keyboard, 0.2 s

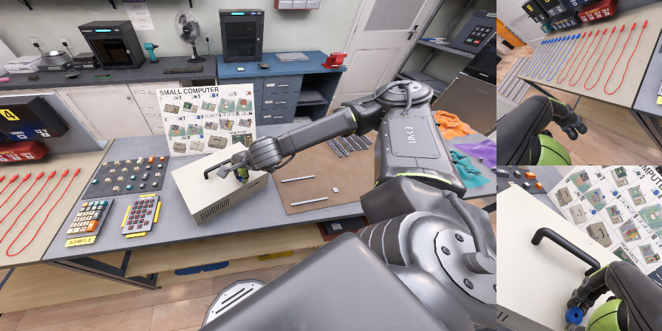R -24 458 357, 0 100 -1, -49 1 87, 13, tips 14 30 124, 24 58 126, 6 57 125, -10 40 63, -21 39 58. L -565 352 -11, 0 100 0, 89 0 -46, 39, tips 15 -20 124, 23 -74 126, 6 -74 125, -10 -40 66, -21 -39 60. Base. Head -28 48. Camera 571, 0 74 67, 100 0 0

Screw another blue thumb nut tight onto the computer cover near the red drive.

R> e23 x13 ring 0 1 -2 little 0 1 -1 L> a1
